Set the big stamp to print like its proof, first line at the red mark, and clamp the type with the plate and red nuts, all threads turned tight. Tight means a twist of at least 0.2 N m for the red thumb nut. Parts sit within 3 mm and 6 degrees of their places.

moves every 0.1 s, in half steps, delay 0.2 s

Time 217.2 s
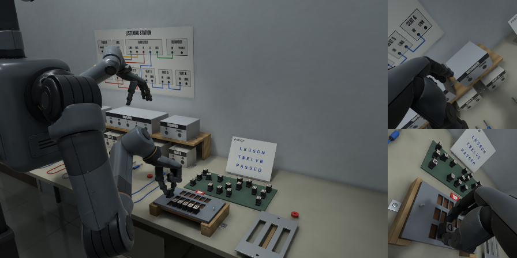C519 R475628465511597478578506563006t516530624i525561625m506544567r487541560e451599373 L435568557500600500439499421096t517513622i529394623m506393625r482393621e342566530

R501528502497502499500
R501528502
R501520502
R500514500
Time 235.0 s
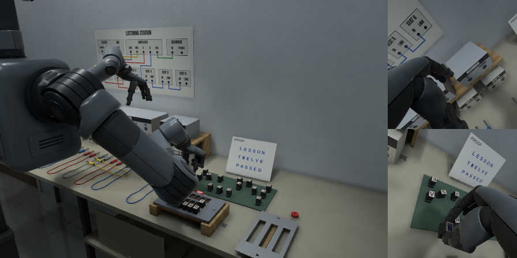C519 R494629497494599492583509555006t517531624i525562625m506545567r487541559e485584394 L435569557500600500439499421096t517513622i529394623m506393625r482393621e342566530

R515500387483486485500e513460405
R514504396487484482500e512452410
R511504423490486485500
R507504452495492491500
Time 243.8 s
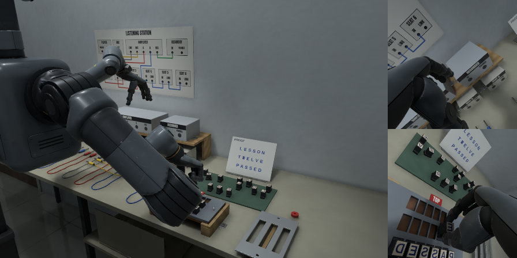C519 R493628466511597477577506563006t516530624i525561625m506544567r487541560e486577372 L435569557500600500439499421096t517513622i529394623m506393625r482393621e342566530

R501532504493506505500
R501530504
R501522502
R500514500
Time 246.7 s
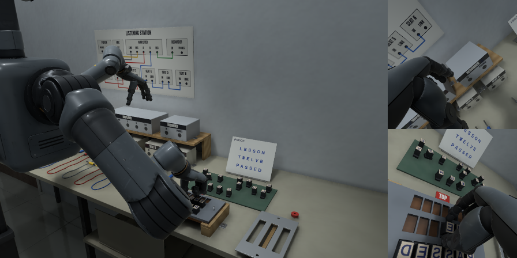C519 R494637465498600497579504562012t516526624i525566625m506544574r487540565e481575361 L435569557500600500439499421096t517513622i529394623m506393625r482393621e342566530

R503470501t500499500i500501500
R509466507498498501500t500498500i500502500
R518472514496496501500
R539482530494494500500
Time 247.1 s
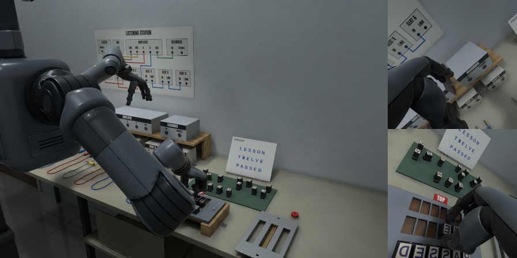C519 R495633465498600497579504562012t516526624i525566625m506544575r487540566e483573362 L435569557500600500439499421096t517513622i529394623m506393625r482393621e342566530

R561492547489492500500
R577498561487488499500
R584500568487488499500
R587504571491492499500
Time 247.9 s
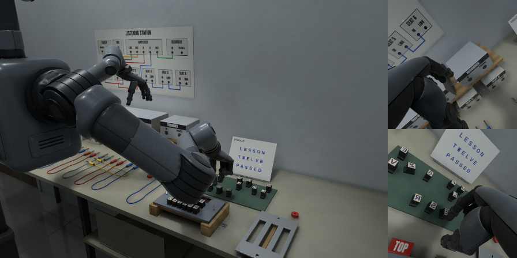C519 R524631488498599485572511568014t516525624i525568625m506544575r487540567e494573391 L435569557500600500439499421096t517513622i529394623m506393625r482393621e342566530

R562534562518516497500
R545526545516512496500
R528518528511508496500
R513508512
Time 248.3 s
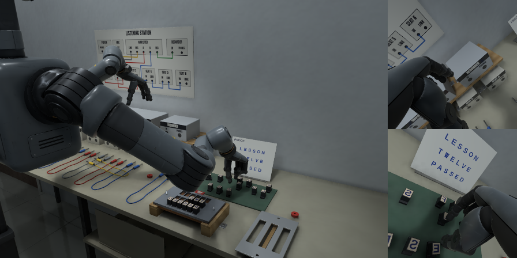C519 R539638502498600496579504562014t516525624i525568625m506544575r487540567e491576404 L435569557500600500439499421096t517513622i529394623m506393625r482393621e341566530

hold
hold
hold
R504508500
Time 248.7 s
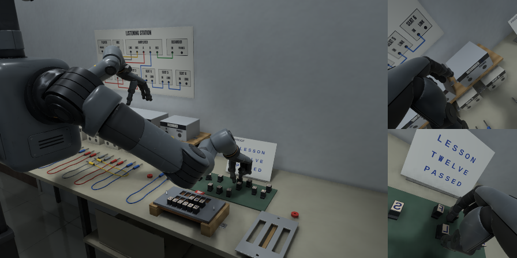C519 R541639505500600500580500560014t516525624i525568625m506544575r487540567e491577406 L435569557500600500439499421096t517513622i529394623m506393625r482393621e341566530

R508514499
R508520499
R507524502
R503520503
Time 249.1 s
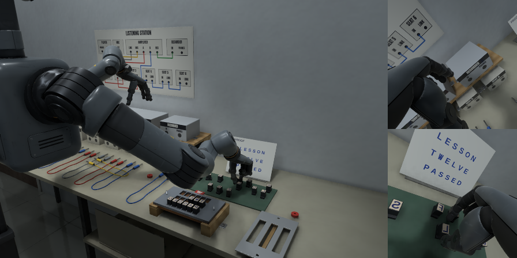C519 R542641505500600500580500560014t516525624i525568625m506544575r487540567e490577407 L435569557500600500439499421096t517513622i529394623m506393625r482393621e342566530

R500514500t501505500i500495500
R500508500t500508500i499493500
Ri499493499
R500500500t500506499i499493499
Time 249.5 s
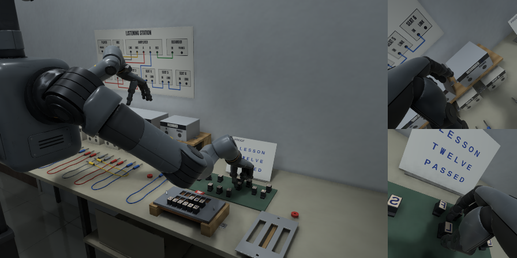C519 R543645505500600500580500560011t517527624i525565625m506544575r487540567e489578409 L435569557500600500439499421096t517513622i529394623m506393625r482393621e342566530

Ri500495498
Rt501507498i499493498m500500497r500500497
R500496500
R500482500t502506498m500500497r500500497
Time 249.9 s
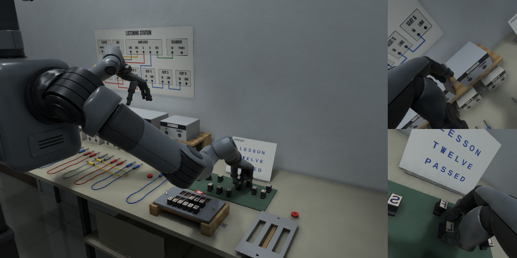C519 R543646505500600500580500560006t516530624i525562625m506544575r487540566e489578409 L435569557500600500439499421096t517513622i529394623m506393625r482393621e342566530

R499464498m500500497r500500497
R493448494
R484442487502498499500m500500497r500501498
R461452472503492497500e515490439
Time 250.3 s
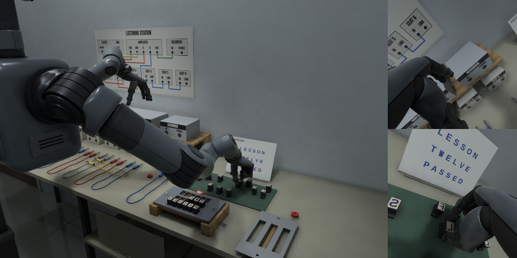C519 R543640505500600500580500560006t516530624i525562625m506544570r487540562e491577406 L435569557500600500439499421096t517513622i529394623m506393625r482393621e341566530

R438468455505486496500
R419474441505484496500
R408472433504484494500
R401478431498488494500
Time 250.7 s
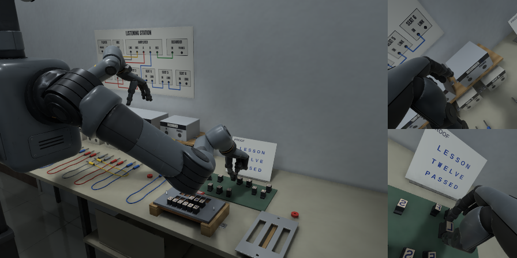C519 R533631498503600503576496565006t517530624i525562625m506544568r487541561e492576390 L435569557500600500439499421096t517513622i529394623m506393625r482393621e342566530

R400486434492494495500
R401496437483502494500e486498458
R404502438474510495500e488504481
R407504441473512496500e486514497
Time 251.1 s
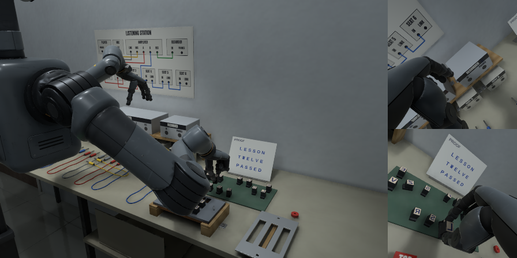C519 R512627484508600501571494570006t517530624i525562625m506544568r487541561e489575375 L435568556500600500439499421096t517513622i529394623m506393625r482393621e342566530

R413506446475512497500e484522504
R435504459480508497500
R458504473485506499500
R479504489
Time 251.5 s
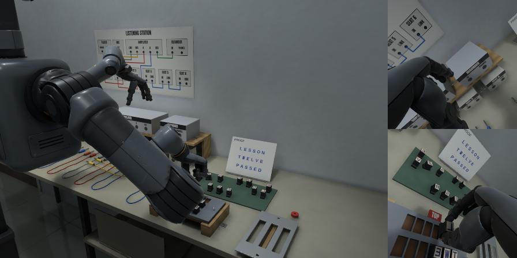C519 R493627471511598483576503565006t517530624i525562625m506544568r487541561e486578374 L435569557500600500439499421096t517513622i529394623m506393625r482393621e342566530

hold
R500500500
hold
R500502500
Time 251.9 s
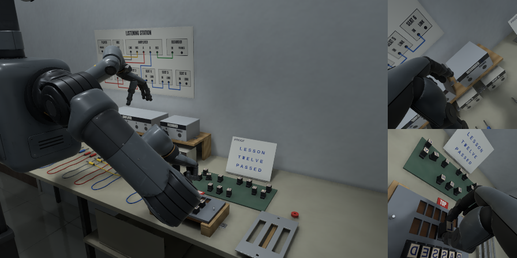C519 R489628469510597478577506563006t517530624i525562625m506544568r487541561e485579375 L435569557500600500439499421096t517513622i529394623m506393625r482393621e342566530

R500514500501500497500
R499526498503500497500
R499528498
R500522500
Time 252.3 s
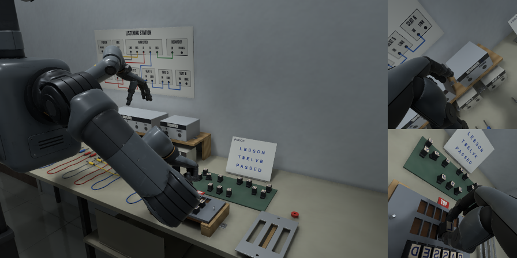C519 R489631469512597479578505563006t517530624i525562625m506544568r487541561e484580375 L435569557500600500439499421096t517513622i529394623m506393625r482393621e342566530

R500514500
R500508500
R500504504
R498502505503500501500
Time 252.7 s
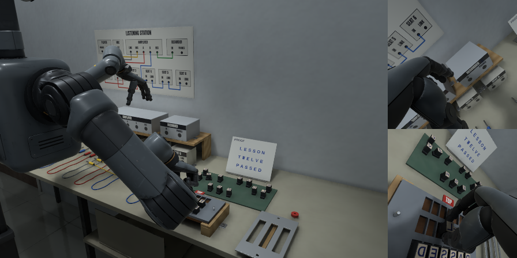C519 R489634468512597479578505563006t517530624i525562625m506544568r487541561e483581374 L435569557500600500439499421096t517513622i529394623m506393625r482393621e342566530

R501504497515500505500
R504506488528502511500
R507510484531502514500e491472437
R506512487527500513500
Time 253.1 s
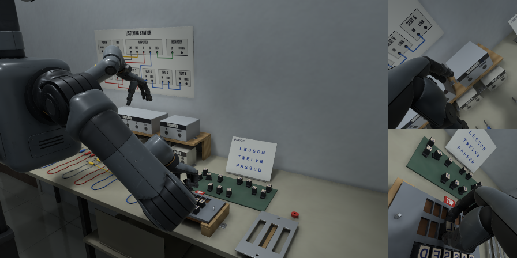C519 R489635468508599489578501563006t516530624i525561625m506544568r487541561e482579369 L435569557500600500439499421096t517513622i529394623m506393625r482393621e342566530

R504508494516500509500
R501502497
R500500500500500500500
hold
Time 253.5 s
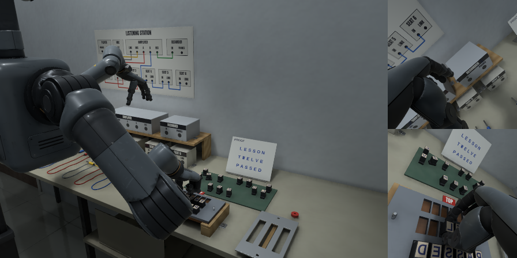C519 R490637467501600502578498563006t517530624i525562625m506544568r487541561e481576362 L435569556500600500439499421096t517513622i529394623m506393625r482393621e342566530

Rt501505499i500495498m500500499r500500499
Rt500502500i500498500m500500499
Rt500499500i500501500m500500501r500500501
Rt500499500i500501500m500500501r500500501
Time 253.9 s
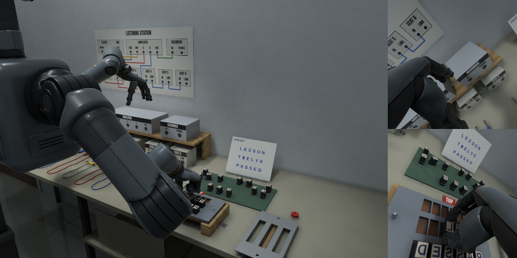C519 R490637467501600501578498563007t516530624i525562625m506544567r487541560e481576362 L435569556500600500439499421096t517513622i529394623m506393625r482393621e342566530

R501500502t500498500i500502500
Rt500498500i500502500
Rt500497500i500503500
hold
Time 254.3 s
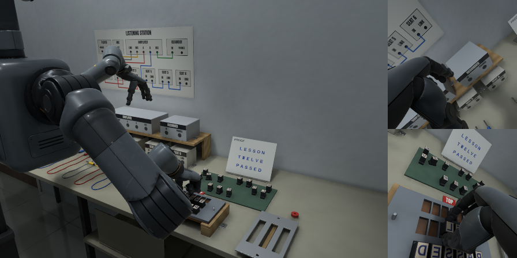C519 R490637467501600501578498563010t516528624i525564626m506544568r487541561e481576362 L435569557500600500439499421096t517513622i529394623m506393625r482393621e342566530

Rt501500500m500500502r500499502
hold
Rm500500502
R500498500m500500502r500500501
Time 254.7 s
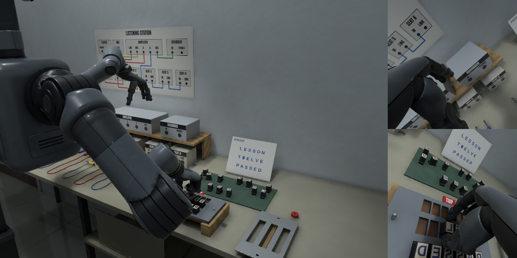C519 R490637467501600501578498563012t517527624i525566625m506544570r487540562e481576362 L435569557500600500439499421096t517513622i529394623m506393625r482393621e342566530

R500496500m500500503r500500502
R500484500m500500503r500500503
R501472502t500499500i500501500m500500503
R502468510499498498500t500498500r500500502
R500470522499496496500
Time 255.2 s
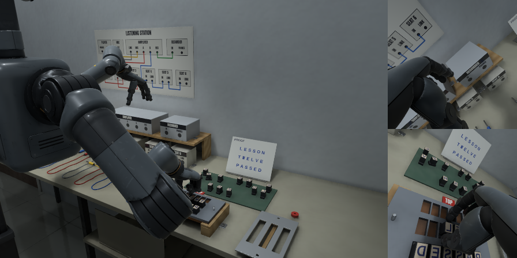C519 R490635468501600501578498563012t517527624i525566625m506544573r487540565e481575362 L435569557500600500439499421096t517513622i529394623m506393625r482393621e342566530

R501480547500492494500
R502492572498488490500
R504498595499486487500e517528588
R504500606499484485500e514524598
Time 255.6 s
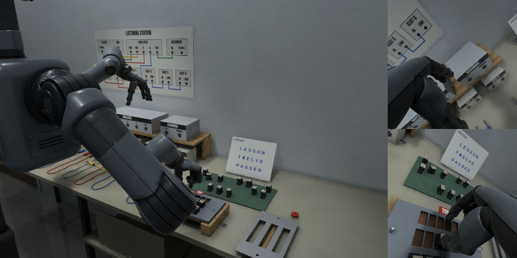C519 R490629475505600501575496566014t517525624i525567625m506544574r487540567e484578371 L435568556500600500439500421096t517513622i529394623m506393625r482393621e342566530

R510504610500486489500e507520602
R514510610500492496500e501518603
R520522608500500504500e494514603
R527530603500506511500e487508601
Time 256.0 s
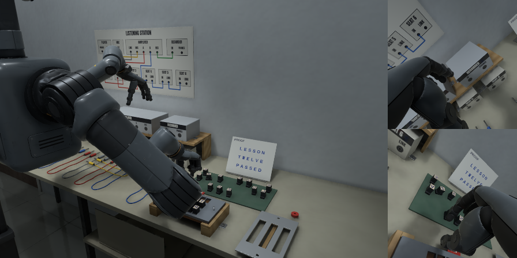C519 R493630498513599501567490573014t517525624i525567625m506544574r487540567e486583393 L435569557500600500439499421096t517513622i529394623m506393625r482393621e342566530

R530534596501510515500e483502594
R529534585502512516500e481498589
R522526562501510513500
R514516537501506508500
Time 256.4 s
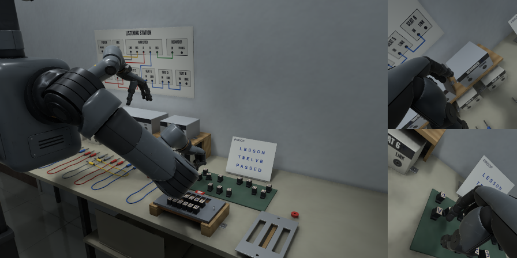C519 R498636519505600499571497570014t517525624i525567625m506544574r487540567e483583414 L435569557500600500439499421096t517513622i529394623m506393625r482393621e341566530

R508508516
R503502503503502501500
hold
hold
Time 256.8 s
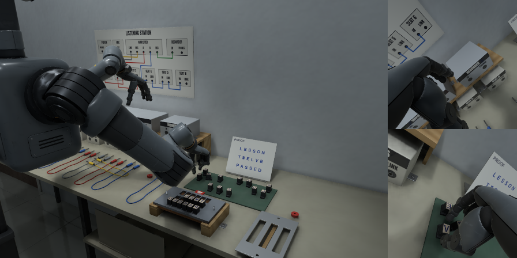C519 R501640527500600499574500567014t517525624i525567625m506544574r487540567e481583420 L435569557500600500439499421096t517513622i529394623m506393625r482393621e341566530

R504506500
R509514501
R509520501500502500500
R508524499
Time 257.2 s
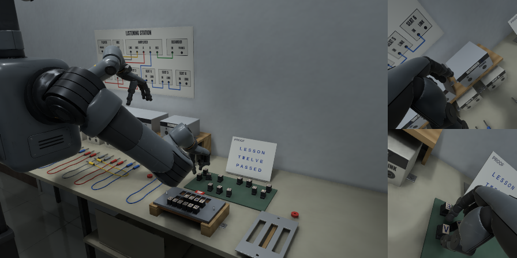C519 R501640527500600500574500567014t517525624i525567625m506544574r487540567e481583420 L435569557500600500439499421096t517513622i529394623m506393625r482393621e342566530

R504520499
R502516499
R500508500
hold
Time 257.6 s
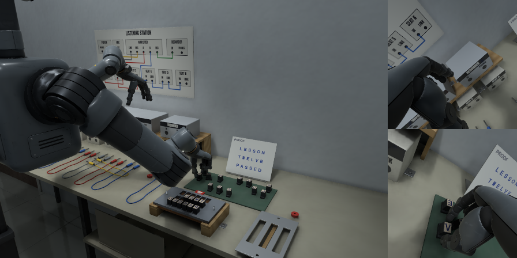C519 R503645527500600500575500566014t517525624i525567625m506544574r487540567e480584421 L435569557500600500439499421096t517513622i529394623m506393625r482393621e342566530

hold
R500500500t500504500i500495500
Rt500506500i499493500
Rt500506500i499493500
Rt500505500i499492499
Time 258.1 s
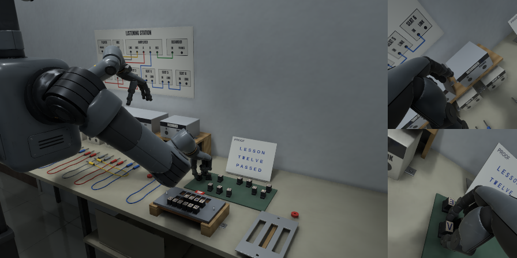C519 R503646527500600500575500566011t517527624i525565626m506544574r487540567e479584421 L435569557500600500439499421096t517513622i529394623m506393625r482393621e342566530

Rt500503499i499494498
Rt501506498i500493497m500500497r500500497
R500498500
R500484500m500500497r500500497
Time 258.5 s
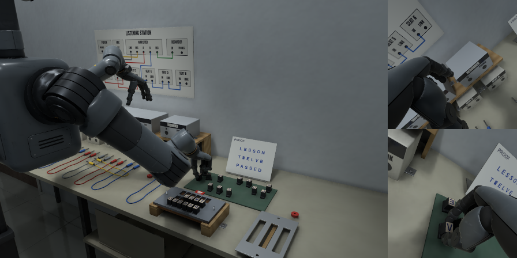C519 R503646527500600500575500566007t516528624i525560626m506544574r487540566e479584421 L435569557500600500439499421096t517513622i529394623m506393625r482393621e342566530

R499468498m500500497r500500497
R498450494
R494442485499504498500m500500497r500501498e519490482
R485450465503508497500
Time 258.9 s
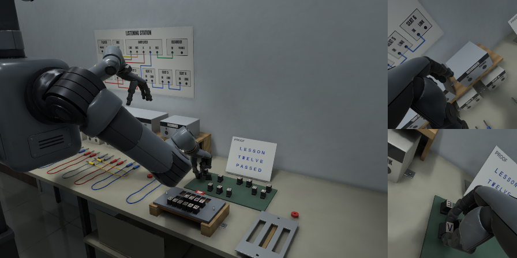C519 R503641526500600500575500566007t516529624i525560625m506544570r487540562e481583419 L435569557500600500439499421096t517513622i529394623m506393625r482393621e342566530

R473466442505512496500
R463472420504516494500
R457472405504516494500
R459478398498512494500e499510419
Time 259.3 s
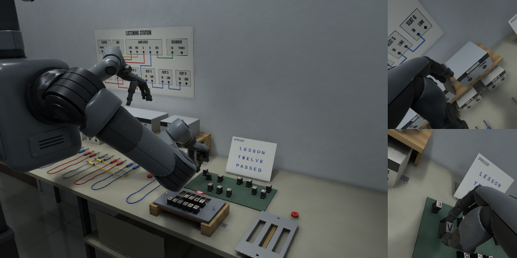C519 R498631517503600503579496561007t516529624i525561625m506544568r487541561e483585408 L435569557500600500439499421096t517513622i529394623m506393625r482393621e342566530

R462486395490506495500m500500499r500500499e503500424
R469494396479498495500e506492431
R476502398473492497500e508486437
R480506403471488498500
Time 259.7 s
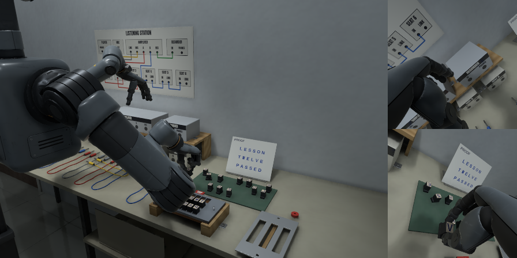C519 R490627495507600499583494556007t516529624i525560625m506544567r487541560e483586391 L435568556500600500439499421096t517513622i529394623m506393625r482393621e342566530

R481506411473488497500
R485504433480492497500
R490504457487496499500
R495502481
